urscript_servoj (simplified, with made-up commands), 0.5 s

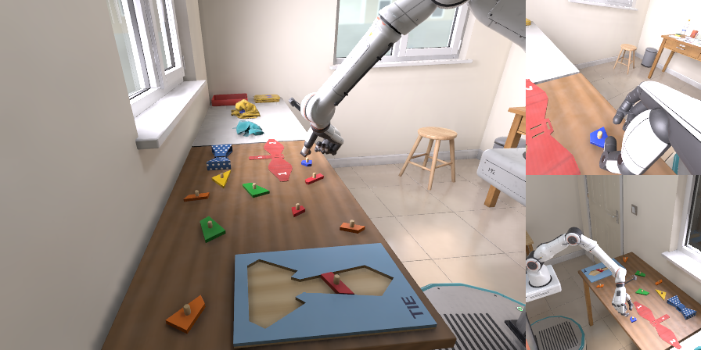R joints 29 51 90 134 -60 3, 560 -472 57, 28 -34 -90, -77 -64 0, 15, tips 24 41 155, 24 92 157, 9 62 105, -14 57 94, -30 55 85. Torso joints 535. Base. Camera 725 580 476, 3 -90 -43, -100 -1 -4
servoj([0.5033, 0.8925, 1.5656, 2.3410, -1.0481, 0.0487])
rq_move(227)
set_thumb([0.024, 0.041, 0.155])
set_index([0.024, 0.092, 0.157])
set_middle([0.009, 0.062, 0.105])
set_ring([-0.014, 0.057, 0.094])
set_little([-0.030, 0.055, 0.085])
set_torso([0.535])
set_base([0.000, 0.000, 0.0000])

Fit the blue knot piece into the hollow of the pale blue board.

servoj([0.5016, 0.9121, 1.5581, 2.3314, -1.0428, 0.0613])
rq_move(228)
set_thumb([0.024, 0.040, 0.155])
set_index([0.025, 0.091, 0.156])
